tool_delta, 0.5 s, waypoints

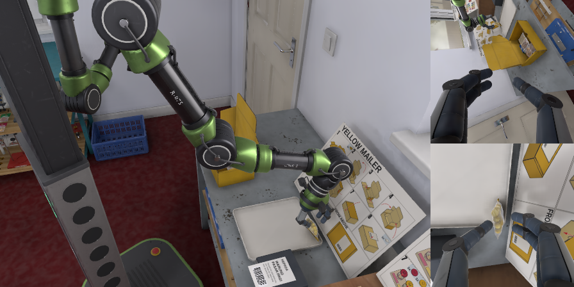R 290 892 698, 17 98 8, 90 -19 38, 32, tips 0 -25 145, 12 24 147, -12 24 147. L -213 652 1224, 80 42 -43, -29 90 33, 34, tips 0 26 145, 12 -25 147, -12 -25 147. Base. Camera 977, -2 63 77, 100 3 0

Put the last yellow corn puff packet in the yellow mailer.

R500503526500500498501t500500500i500500500m500501500 L500500500500500500501t500500500i500501500m500501499 B500500500
